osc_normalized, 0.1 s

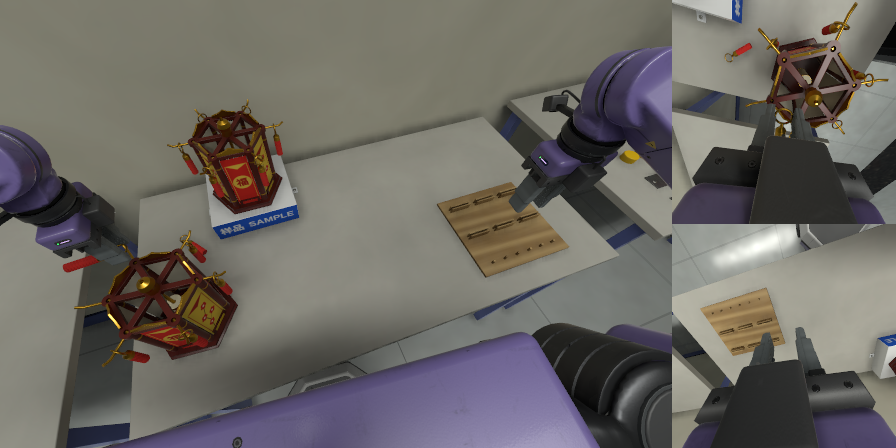R 330 -420 323, 0 0 -100, 0 100 0, 33. L 428 301 281, 1 -1 -100, -99 -16 -1, 26. Base. Head -14 57. Camera 118 -16 715, 52 -13 -84, -24 -97 0

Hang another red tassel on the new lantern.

[0.000, 0.000, 0.000, 0.000, 0.000, 0.000, 0.29, -0.058, 0.136, -0.055, 0.002, 0.002, -0.034, 0.99, 0.000, 0.000, 0.000, 0.000, 0.000]
